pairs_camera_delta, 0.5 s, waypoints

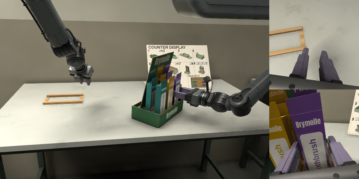R 203 9 1063, -81 -23 54, 58 -26 77, 61. L -237 -41 1060, -1 44 90, 97 22 -9, 26. Base. Camera 481, 3 -94 -34

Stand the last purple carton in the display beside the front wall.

R: position x=+72 y=+11 z=-52 | L: position x=+0 y=+0 z=+0 | base forward=+0 left=+0 turn_left=+0.0
